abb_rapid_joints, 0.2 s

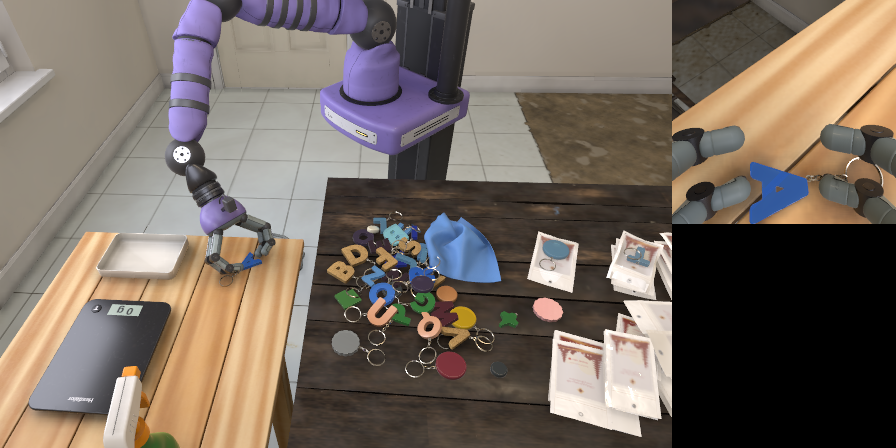R joints 20 67 36 89 21 36 -23, 589 212 677, -4 71 -70, 100 5 0, 45, tips 18 -31 132, 18 30 131, -18 30 131, -18 -30 130. Torso joints 417. Camera 869 831 1379, -47 -57 -67, -76 65 -3
MoveAbsJ [19.9,66.9,36.0,89.1,21.2,35.9,-23.5], vmax, fine, tool0;
g_MoveTo 45.2;
Set_thumb [18.4,-31.2,131.8];
Set_index [18.4,30.0,130.6];
Set_middle [-18.4,30.5,130.7];
Set_ring [-18.4,-30.4,130.5];
Set_torso [416.5];

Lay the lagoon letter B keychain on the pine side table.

g_MoveTo 48.5;
Set_thumb [18.4,-31.7,130.8];
Set_index [18.4,31.6,130.8];
Set_middle [-18.4,32.0,130.9];
Set_ring [-18.4,-31.9,130.7];
